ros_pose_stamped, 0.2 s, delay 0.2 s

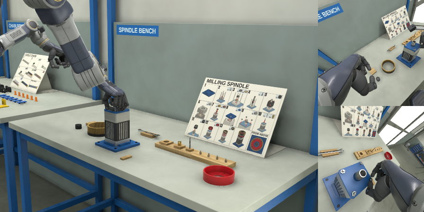R 478 -32 1009, -1 0 -100, 51 -86 0, 6, tips 17 32 106, 18 62 108, 7 44 70, -10 42 61, -22 41 55. L 463 353 1152, -8 -33 -94, -97 25 -1, 8, tips 18 -30 106, 18 -64 108, 6 -43 74, -10 -40 66, -21 -39 59. Base. Camera -478 -1222 1382, 70 68 -22, 70 -71 1
right_pose: {position: {x: 0.4784, y: -0.0316, z: 1.0091}, orientation: {x: -0.965, y: -0.262, z: 0.002, w: 0.002}}
right_gripper: {position: 0.0061}
right_thumb: {thumb_x: 0.0168, thumb_y: 0.0318, thumb_z: 0.1060}
right_index: {index_x: 0.0181, index_y: 0.0618, index_z: 0.1076}
right_middle: {middle_x: 0.0068, middle_y: 0.0439, middle_z: 0.0698}
right_ring: {ring_x: -0.0101, ring_y: 0.0420, ring_z: 0.0611}
right_little: {little_x: -0.0222, little_y: 0.0407, little_z: 0.0554}
left_pose: {position: {x: 0.4627, y: 0.3525, z: 1.1520}, orientation: {x: 0.601, y: -0.780, z: 0.108, w: 0.134}}
left_gripper: {position: 0.0085}
left_thumb: {thumb_x: 0.0176, thumb_y: -0.0303, thumb_z: 0.1064}
left_index: {index_x: 0.0178, index_y: -0.0641, index_z: 0.1082}
left_middle: {middle_x: 0.0060, middle_y: -0.0435, middle_z: 0.0740}
left_ring: {ring_x: -0.0099, ring_y: -0.0399, ring_z: 0.0660}
left_little: {little_x: -0.0211, little_y: -0.0391, little_z: 0.0593}
base: {forward: 0.0000, left: 0.0000, turn_left: 0.000}

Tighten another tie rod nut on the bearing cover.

right_pose: {position: {x: 0.4791, y: -0.0329, z: 1.0089}, orientation: {x: -0.766, y: -0.642, z: 0.001, w: 0.003}}
right_gripper: {position: 0.0000}
right_thumb: {thumb_x: 0.0178, thumb_y: 0.0368, thumb_z: 0.1060}
right_index: {index_x: 0.0181, index_y: 0.0573, index_z: 0.1076}
right_middle: {middle_x: 0.0058, middle_y: 0.0439, middle_z: 0.0748}
right_ring: {ring_x: -0.0101, ring_y: 0.0400, ring_z: 0.0661}
right_little: {little_x: -0.0212, little_y: 0.0387, little_z: 0.0593}
left_pose: {position: {x: 0.4625, y: 0.3520, z: 1.1522}, orientation: {x: 0.601, y: -0.780, z: 0.107, w: 0.134}}
left_gripper: {position: 0.0086}
left_thumb: {thumb_x: 0.0177, thumb_y: -0.0306, thumb_z: 0.1068}
left_index: {index_x: 0.0173, index_y: -0.0642, index_z: 0.1081}
left_middle: {middle_x: 0.0058, middle_y: -0.0439, middle_z: 0.0740}
left_ring: {ring_x: -0.0102, ring_y: -0.0403, ring_z: 0.0654}
left_little: {little_x: -0.0212, little_y: -0.0388, little_z: 0.0594}
base: {forward: 0.0000, left: -0.0002, turn_left: 0.000}
